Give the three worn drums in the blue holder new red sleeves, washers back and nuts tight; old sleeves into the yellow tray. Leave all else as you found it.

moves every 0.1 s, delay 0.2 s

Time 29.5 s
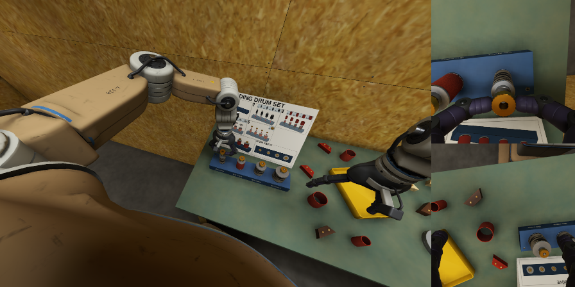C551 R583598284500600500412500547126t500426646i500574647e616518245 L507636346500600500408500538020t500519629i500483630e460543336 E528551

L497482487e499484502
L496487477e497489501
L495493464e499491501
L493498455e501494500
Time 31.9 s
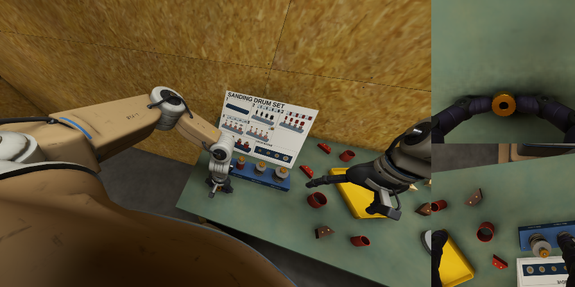C551 R583599284500600500412500547126t500426646i500574647e616519245 L502665314500600500408500538022t500520629i500482631e463561330 E528551

Lt500506500
Lt500503500
hold
hold
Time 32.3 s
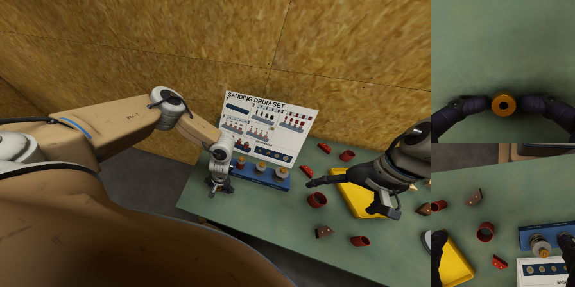C551 R583599284500600500412500547126t500426646i500574647e616519245 L502665314500600500408500538036t500527630i500475631e463561330 E528551

Lt500499500
L500492499t500501500
L500482499t500501500
L499469500
L499459499
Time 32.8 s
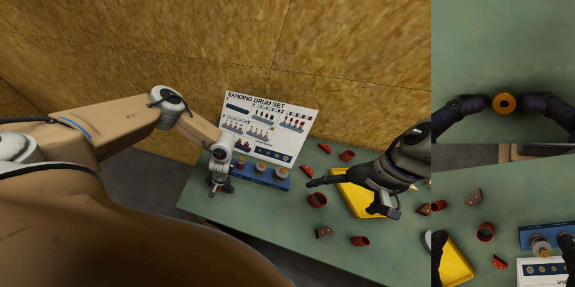C551 R583599284500600500412500547126t500426646i500574647e616519245 L502663314500600500408500538037t500527630i500474631e463561331 E528551

L499451500
L499450502
L501455509
L502464519e495471505
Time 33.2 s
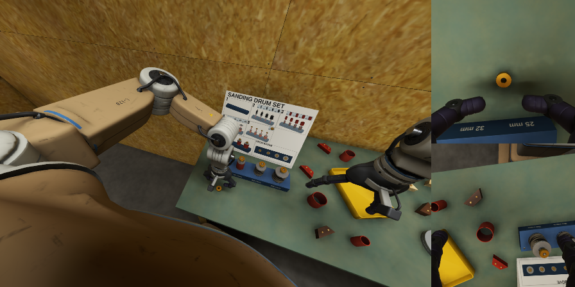C551 R583599284500600500412500547126t500426646i500574647e616519245 L502648314500600500408500538038t500528630i500474631e461551334 E528551

L503476530e498471504
L504487541e498478501
L506493546
L505498545
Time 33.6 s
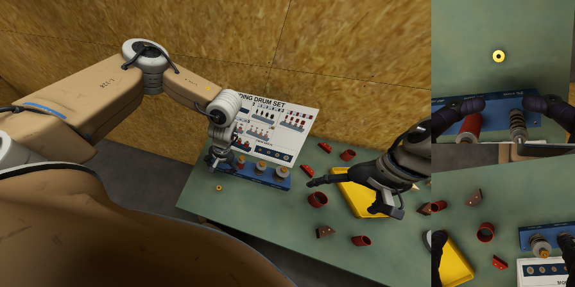C551 R583598284500600500412500547126t500426646i500574647e616518245 L504631324500600500408500538038t500528630i500474631e459537337 E528551

L504501538
L503507528
L501514517
L500520507
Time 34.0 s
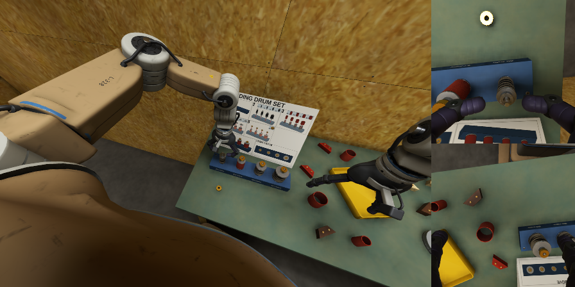C551 R583598284500600500412500547126t500426646i500574647e616518245 L506631342500600499408500538038t500528630i500474631e459535336 E528551

L499521501
L499516499
L499510498
hold
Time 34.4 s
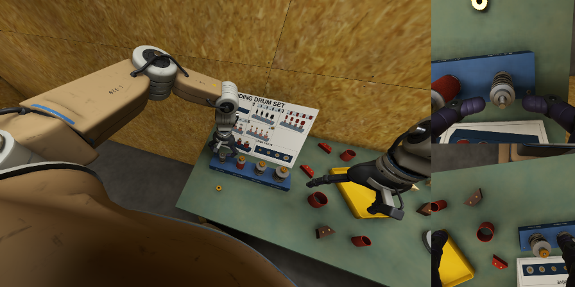C551 R583598284500600500412500547126t500426646i500574647e616518245 L506640346499600499408500538038t500528630i500474631e462540335 E528551

hold
hold
Lt500494500i500505500
hold
Li500505500
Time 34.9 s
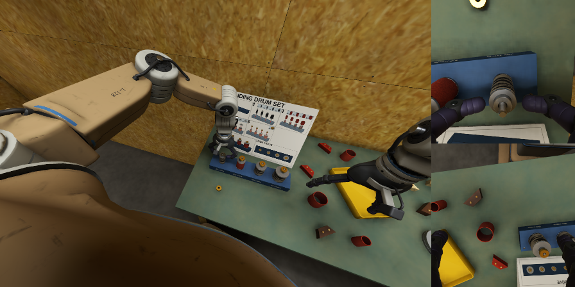C551 R583598284500600500412500547126t500426646i500574647e616518245 L507641346500600500408500538038t500528630i500474631e462542335 E528551

Lt500498500i500505500
Li500505500
Lt500501500i500501500
Li500503498
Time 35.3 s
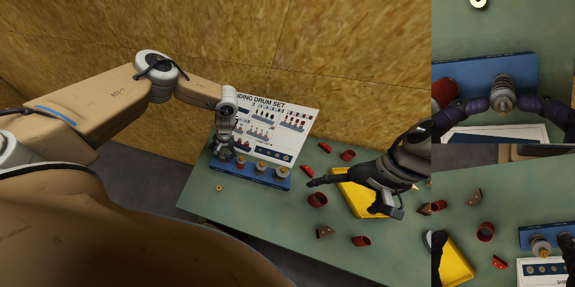C551 R583598284500600500412500547126t500426646i500574647e616518245 L507641346500600500408500538026t500522630i500479631e462542335 E528551

Lt500499499i500505497
hold
Lt500497499i500505499
hold
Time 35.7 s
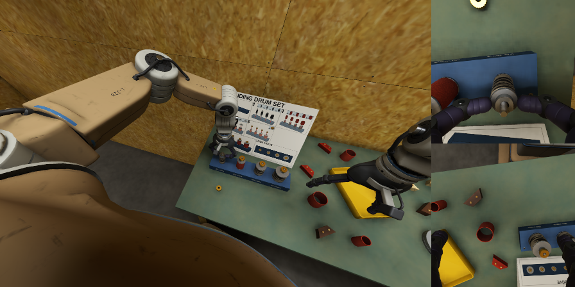C551 R583598284500600500412500547126t500426646i500574647e616518245 L507641346500600500408500538025t500523630i500481630e462542335 E528551

Li500506498
Lt500496499i500507498
Lt500495498i500508497
L498498499i500509497
L498497499
L499496499
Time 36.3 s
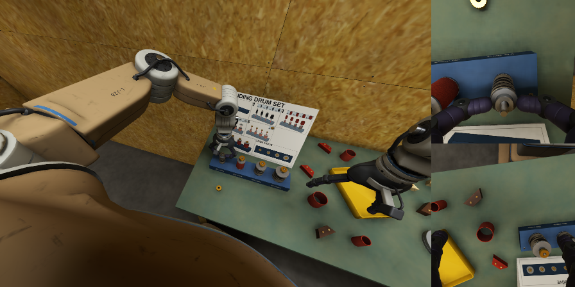C551 R583598284500600500412500547126t500426646i500574647e616518245 L507641346500600500408500538024t500522630i500481630e462542335 E528551

L499495499
L499494499
L499490499
L499483499
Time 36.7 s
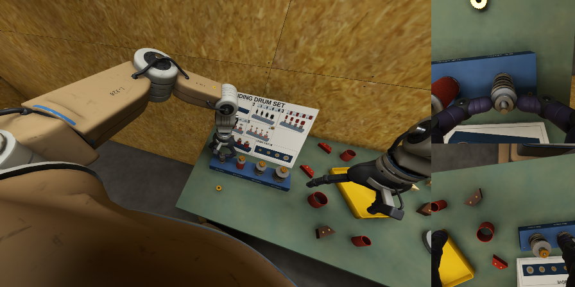C551 R583598284500600500412500547126t500426646i500574647e616518245 L507640345500600500408500538024t500522630i500481631e462541335 E528551

L498477498500501500500
L496475496500502500500
L491479490500504500500
L483487481500505500500
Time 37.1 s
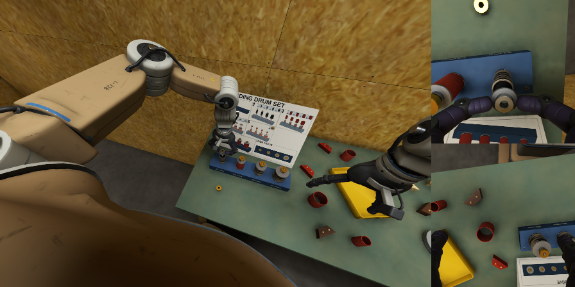C551 R583598284500600500412500547126t500426646i500574647e616518245 L506633345500600500408500539024t500522630i500481631e460537336 E528551

L475494471499506500500
L469498464499507500500
L468501461500508500500
L468505462500508501500
